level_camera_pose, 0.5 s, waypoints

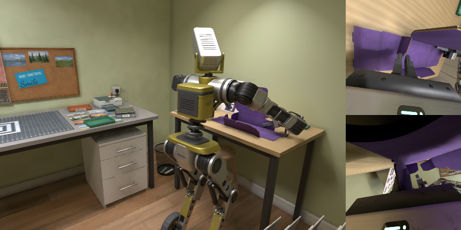R 639 494 1430, -55 39 74, -80 0 -59, 2. L 432 421 1606, 46 86 -22, 53 -46 -71, 9. Base. Camera 531, 0 29 96, 100 -1 0
R660623608445539574420500441002 L608605652546586478553454429009 B500500500

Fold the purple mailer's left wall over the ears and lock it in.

R660619608445536575420500441000 L592610672537584460550446432009
